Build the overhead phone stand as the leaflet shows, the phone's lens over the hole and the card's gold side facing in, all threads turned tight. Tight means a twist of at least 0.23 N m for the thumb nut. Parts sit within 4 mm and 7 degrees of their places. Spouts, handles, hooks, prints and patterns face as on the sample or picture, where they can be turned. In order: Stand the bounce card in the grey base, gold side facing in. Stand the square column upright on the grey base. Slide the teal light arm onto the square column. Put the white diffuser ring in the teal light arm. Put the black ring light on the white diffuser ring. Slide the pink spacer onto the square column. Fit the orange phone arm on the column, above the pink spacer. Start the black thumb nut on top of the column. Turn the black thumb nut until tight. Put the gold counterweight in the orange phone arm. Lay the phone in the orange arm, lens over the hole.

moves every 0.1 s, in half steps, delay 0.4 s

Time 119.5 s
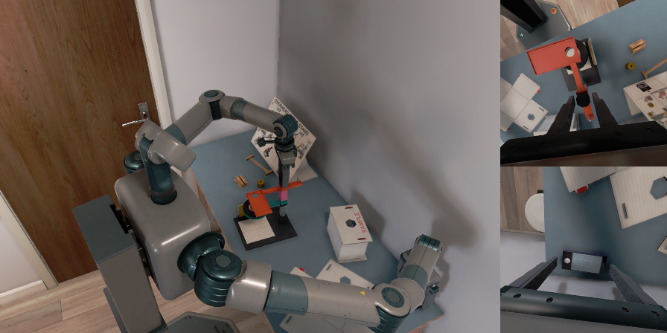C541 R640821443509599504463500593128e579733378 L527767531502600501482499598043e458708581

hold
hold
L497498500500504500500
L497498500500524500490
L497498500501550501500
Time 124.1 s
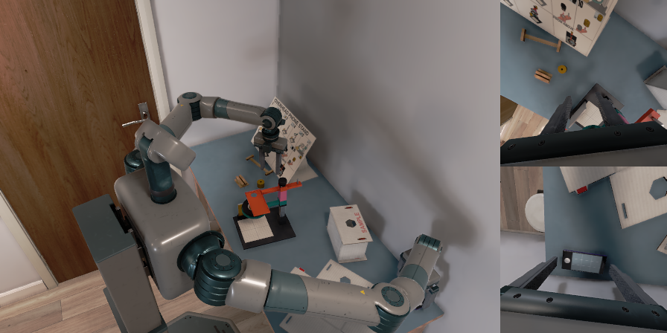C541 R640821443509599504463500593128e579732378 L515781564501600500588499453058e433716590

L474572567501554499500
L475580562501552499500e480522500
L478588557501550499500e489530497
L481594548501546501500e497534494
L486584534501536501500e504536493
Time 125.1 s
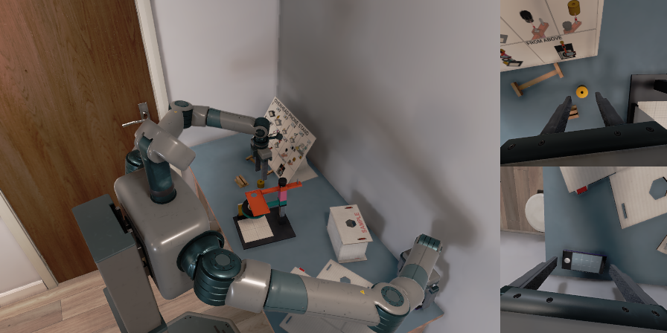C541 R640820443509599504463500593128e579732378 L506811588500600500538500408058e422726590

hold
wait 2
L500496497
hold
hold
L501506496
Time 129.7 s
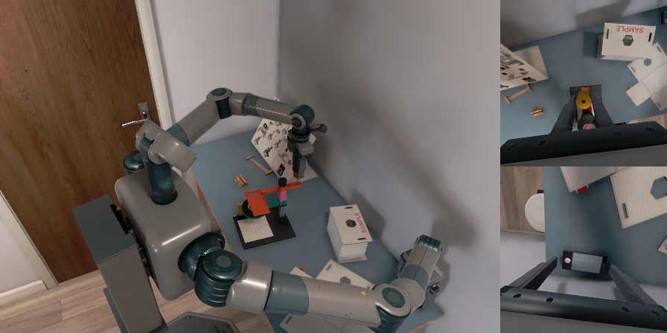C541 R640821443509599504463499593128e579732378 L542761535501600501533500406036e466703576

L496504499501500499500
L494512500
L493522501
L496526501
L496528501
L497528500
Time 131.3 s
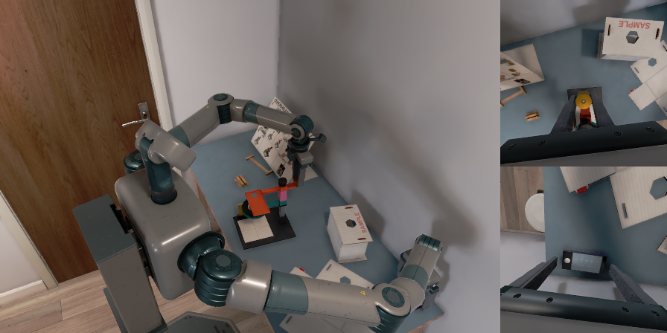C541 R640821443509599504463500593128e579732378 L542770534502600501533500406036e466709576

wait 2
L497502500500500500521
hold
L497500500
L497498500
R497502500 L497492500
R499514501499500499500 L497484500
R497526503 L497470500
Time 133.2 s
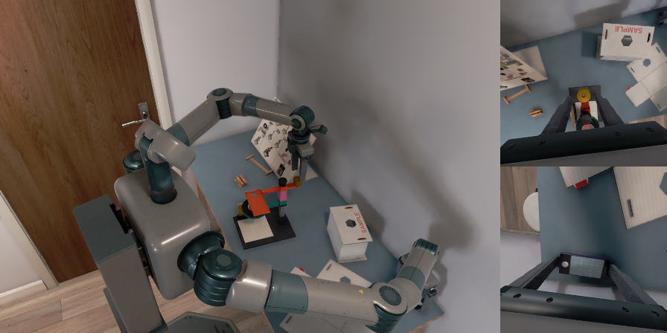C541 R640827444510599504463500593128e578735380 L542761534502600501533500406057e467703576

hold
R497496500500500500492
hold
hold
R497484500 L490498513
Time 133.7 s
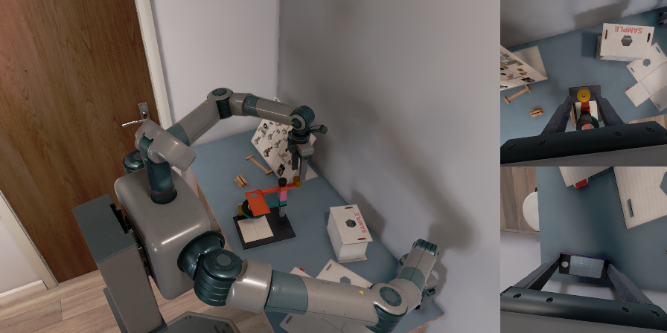C541 R640827444510599504463500593118e578735380 L542760534502600501533500406057e467703576

R494466500 L479496527
R477440503 L462492555
R452422509 L445490581
R417416513500502500500 L430488605499502501500
R388422519 L420488618e404496546
R369432522500502500500 L417486626
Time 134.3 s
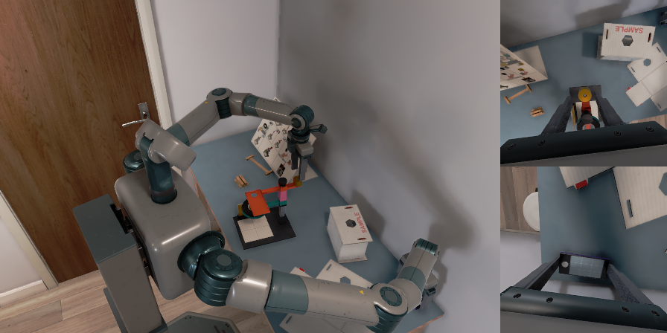C541 R640826444510599504463500593117e578734379 L541760536502600501533500406057e466703576

R360440522 L416486628
R357442522499502501500 L416488628
R354444522 L416490628500500503500
R355444525500504503500 L419494625
R355444528 L424500614e424504518
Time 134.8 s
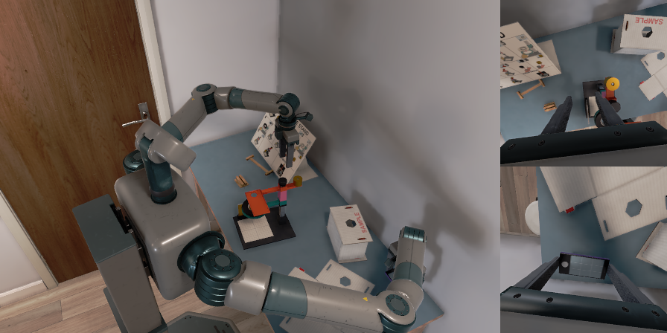C541 R626811446511599504464500593117e579728369 L529759555501600500532500405057e449703585

R357444534 L441508588e444504512
R357444536500502500500 L459514558e459504507
R359444543500502500500 L478514531
R362444546
R365444552
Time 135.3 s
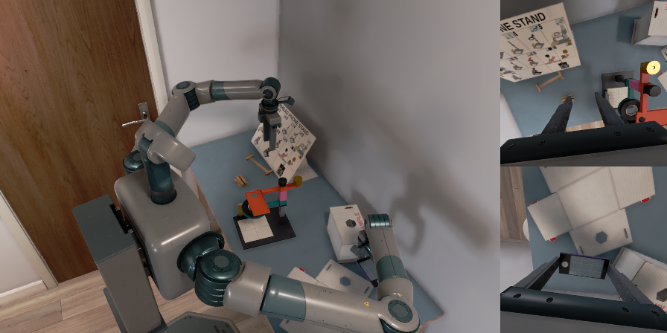C541 R598801451511599504465500594117e579724365 L514757580500600500532500405057e430704591

R365444555499502501500
R367444560500504500500
R370444563
R373444569e498478630
R376444572501502501500e490474639
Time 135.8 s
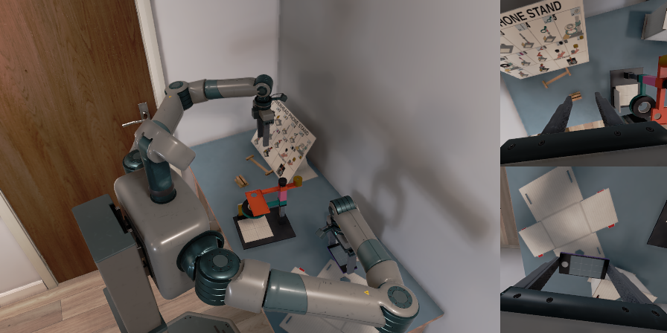C541 R572790460512599504466500594117e580722374 L508759587500600500532500405057e424704592

R379444577e481466647
R382444580500502500500e474462649
R385444586500502500500e466436649 Le504500499
R386444587e457430646 Le507498499
R389444590501502501500
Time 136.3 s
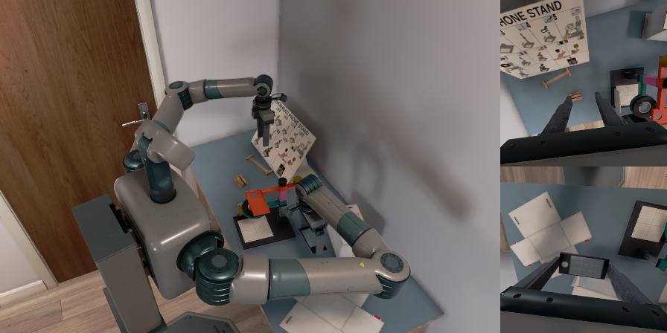C541 R547780473512599504468500595117e581718397 L508760588500600500532500405057e424704592

R389446590501502501500
R390448591
R392458593501502499500
R397486587501502499500
R410514577
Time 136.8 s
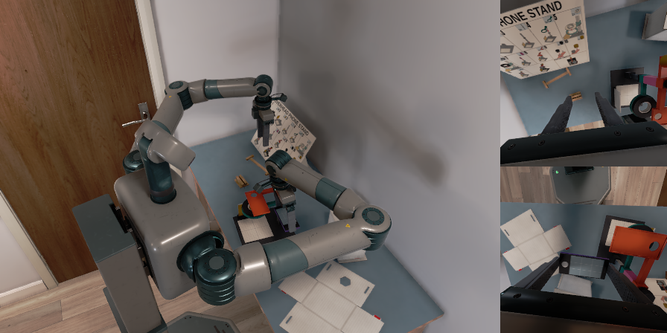C541 R524769490512599503470501595117e574707426 L508760588500600500532500405057e424704592

R437536553503502500500
R463540529
R485530510
hold
hold
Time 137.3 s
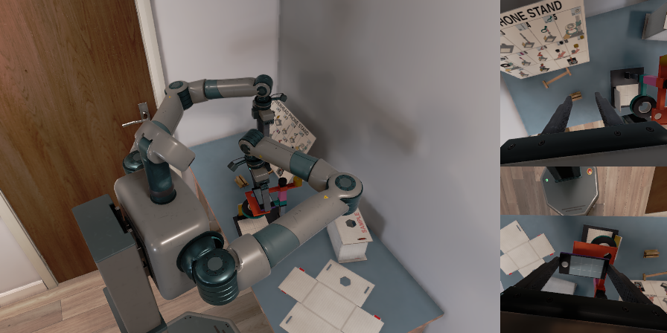C541 R504763508513599503471501596117e560702451 L508760588500600500532500405057e424704592

hold
hold
hold
hold
hold
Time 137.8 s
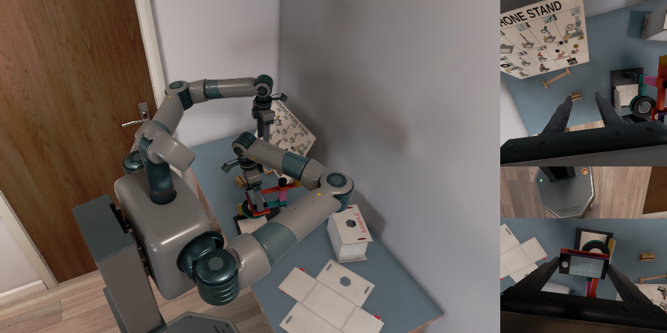C541 R500769512512599504472500596117e557705456 L509759587500600500532500405057e424704592

R500498494 L500496494
R503498491 L501496493
hold
hold
hold
hold
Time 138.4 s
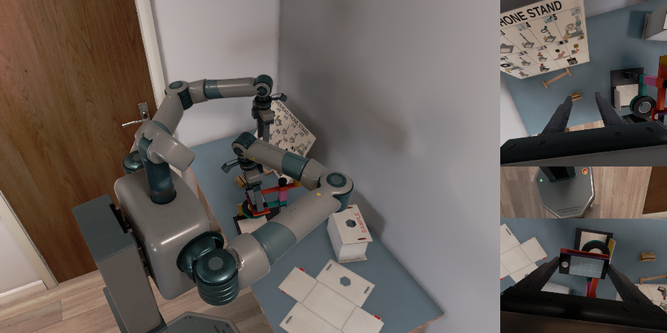C541 R499769512513599504472500596117e557705456 L508760587500600500532500405057e424704592

hold
R499506499
R500514500
R500520500 L500496497
R500520500
R499514499
R499508499
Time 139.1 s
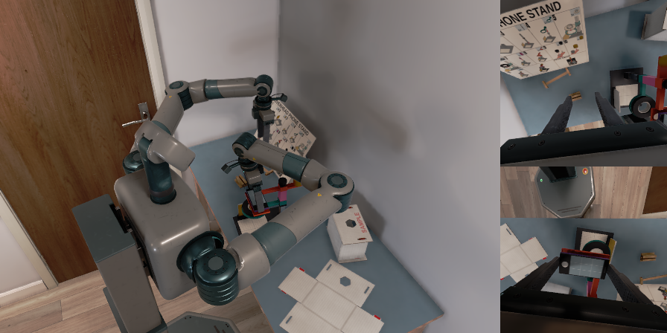C541 R500769511513599504472500596117e557706455 L509759587500600500532500405057e424704592

hold
hold
hold
R500498497499500501510
hold
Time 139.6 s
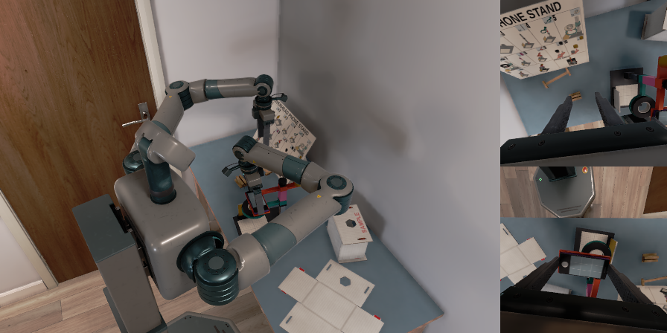C541 R500773512513599504472500596117e557708455 L509759587500600500532500405057e424704592

hold
hold
hold
R499488496
R500474494
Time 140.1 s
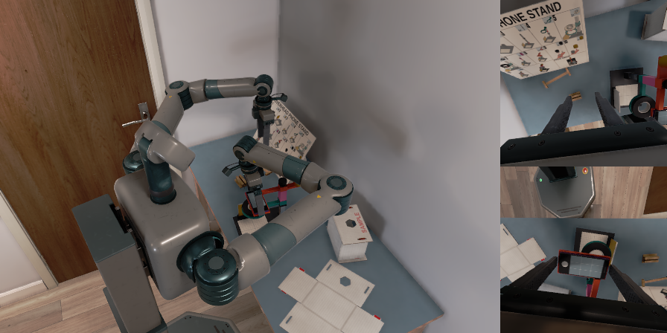C541 R500773512512599503472500596127e557708455 L509759587500600500532500405057e424704592

R498446487
R498424476
R497412449e517412472
R497416421e522404457
R496428401
R495444397500500500500
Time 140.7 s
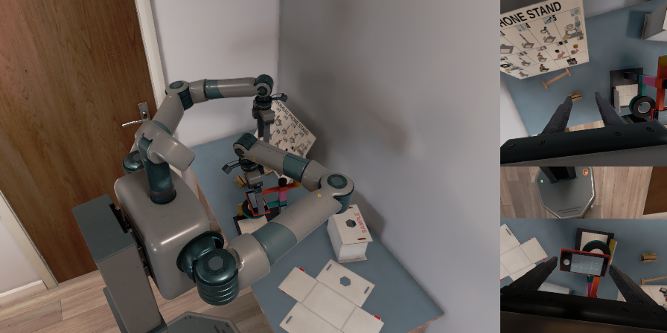C541 R500769511512599503472500596127e557706455 L509759587500600500532500405057e424704592

R497460415
R498472436
hold
hold
hold
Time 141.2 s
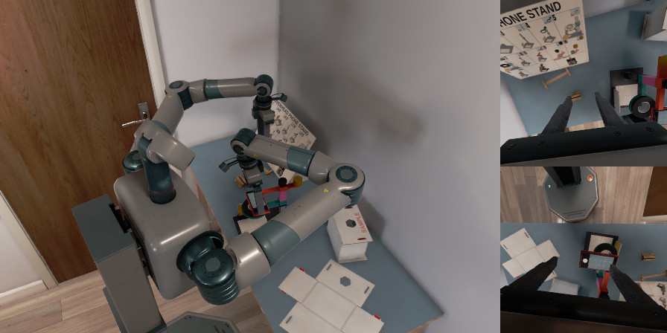C541 R499755496512599504472500596127e561691448 L509759587500600500532500405057e424704592

hold
hold
hold
hold
hold
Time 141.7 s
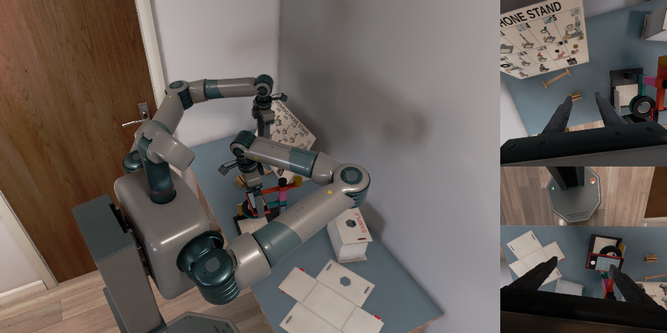C541 R499752490512599503472500596127e563688444 L509759587500600500532500405057e424704592

R499498496
hold
hold
hold
hold
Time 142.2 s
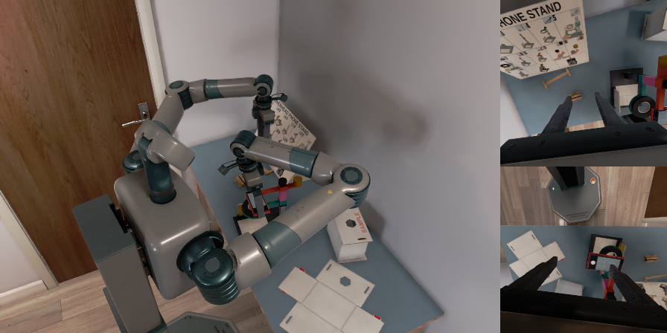C541 R499752490512599503472500596127e563688444 L509759587500600500532500405057e424704592

done
